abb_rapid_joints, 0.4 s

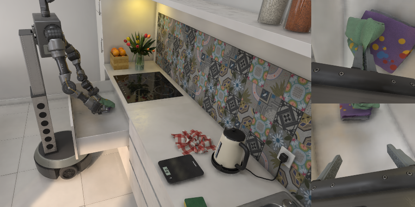R joints 0 21 7 51 -67 -12 -43, 352 -287 195, 27 67 -69, 96 -23 16, 110. L joints 31 5 -118 48 13 -37 8, 436 70 134, 58 -14 -80, -78 18 -60, 5. Torso joints 943. Base. Camera -61 -2059 1323, 42 76 -50, 89 -45 6
T_ROB_R: MoveAbsJ [0.5,21.3,6.9,50.6,-66.9,-12.3,-43.3], vmax, fine, tool0;
T_ROB_R: g_MoveTo 109.8;
T_ROB_L: MoveAbsJ [31.4,5.5,-117.5,48.0,12.9,-37.2,8.1], vmax, fine, tool0;
T_ROB_L: g_MoveTo 4.6;
Set_torso [943.0];
Set_base [0.0,0.0,0.0];

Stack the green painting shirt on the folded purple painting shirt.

T_ROB_L: MoveAbsJ [30.2,6.1,-113.1,48.8,3.6,-36.4,9.3], vmax, fine, tool0;
T_ROB_L: g_MoveTo 4.2;
